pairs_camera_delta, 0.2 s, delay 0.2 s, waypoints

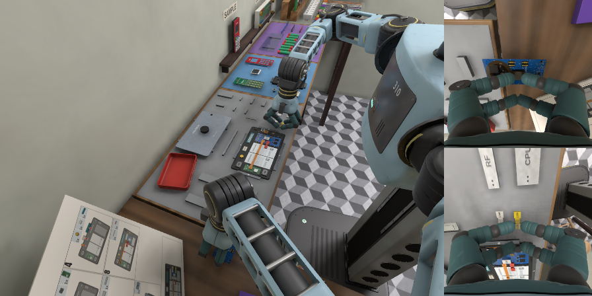R 215 -75 851, 1 74 67, 88 31 -36, 6, tips 19 -11 109, 19 11 109, -19 11 109, -19 -11 109. L -6 222 554, -7 64 76, -41 68 -61, 8, tips 19 12 109, 19 -12 109, -19 -6 107, -19 6 107. Base. Camera 586, -5 -68 -73

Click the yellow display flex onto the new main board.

R: position x=+1 y=+5 z=+5 rotation rx=+0.0 ry=-0.1 rz=+0.1 grip=-1 thumb thumb_x=+0 thumb_y=+0 thumb_z=+0 index index_x=+0 index_y=+0 index_z=+0 middle middle_x=+0 middle_y=+0 middle_z=+0 ring ring_x=+0 ring_y=+0 ring_z=+0 | L: position x=+0 y=+0 z=+0 grip=-8 thumb thumb_x=+0 thumb_y=-4 thumb_z=-2 index index_x=+0 index_y=+6 index_z=-4 middle middle_x=+0 middle_y=+4 middle_z=-3 ring ring_x=+0 ring_y=-4 ring_z=-3 | base forward=+1 left=+0 turn_left=+0.0
